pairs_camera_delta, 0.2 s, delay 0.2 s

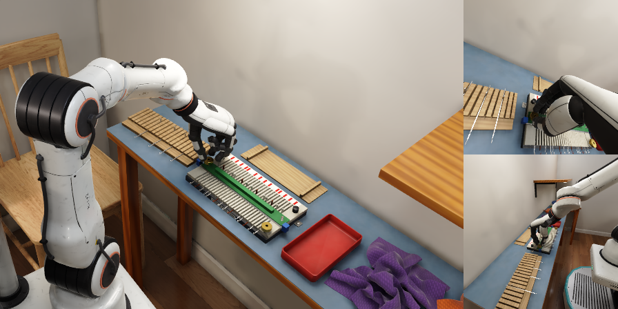R -62 -3 1388, -8 78 62, 91 -19 37, 14, tips 21 51 177, 34 81 178, 10 92 183, -14 57 94, -30 56 84. Base. Camera 936, 8 -78 -62

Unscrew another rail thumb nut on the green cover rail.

position x=+0 y=-2 z=+1 rotation rx=-3.3 ry=+32.6 rz=+25.7 grip=-6 thumb thumb_x=+0 thumb_y=+1 thumb_z=-1 index index_x=-1 index_y=+0 index_z=+0 middle middle_x=-1 middle_y=-9 middle_z=-5 ring ring_x=+0 ring_y=+0 ring_z=+0 little little_x=+0 little_y=+0 little_z=-1 | base forward=+0 left=+0 turn_left=+0.0
